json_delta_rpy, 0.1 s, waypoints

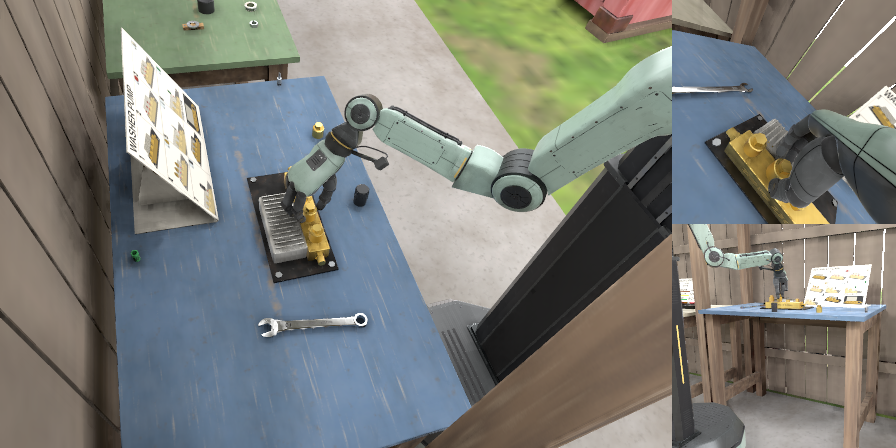R 542 -282 933, 0 -1 -100, 96 27 0, 37, tips 20 28 149, 31 85 150, 8 85 150, -13 49 79. Base. Camera 788 372 1817, -26 -54 -80, -95 30 11

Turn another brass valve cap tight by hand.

{"arm": {"position": {"x": 0.6, "y": -0.8, "z": 0.6}, "rotation": {"roll": 0.5, "pitch": 0.2, "yaw": 10.8}, "grip": 0.33, "thumb": {"thumb_x": -0.7, "thumb_y": -0.7, "thumb_z": 0.0}, "index": {"index_x": 0.2, "index_y": 0.5, "index_z": 0.0}, "middle": {"middle_x": 0.0, "middle_y": 0.2, "middle_z": -0.2}, "ring": {"ring_x": 0.0, "ring_y": 0.0, "ring_z": -0.2}}, "base": {"forward": 0.1, "left": 0.0, "turn_left": 0.0}}
